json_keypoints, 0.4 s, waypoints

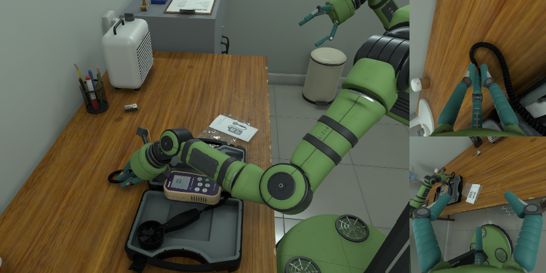R 454 -69 270, 36 78 -51, 88 -46 -8, 102. L 459 632 22, 52 47 -71, 32 -88 -35, 13. Camera -156 820 688, 60 -46 -65, -61 -79 -1
{"right": {"points": [409.9, -163.3, 331.3, 399.7, -41.3, 275.3, 507.4, -97.7, 265.5]}, "left": {"points": [396.1, 575.4, 107.9, 464.0, 617.1, 16.7, 453.7, 646.1, 28.1]}}

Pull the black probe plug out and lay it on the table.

{"right": {"points": [410.3, -162.9, 331.2, 400.1, -41.0, 275.2, 507.7, -97.4, 265.4]}, "left": {"points": [395.2, 574.4, 106.5, 467.5, 608.0, 12.9, 450.2, 655.3, 31.9]}}
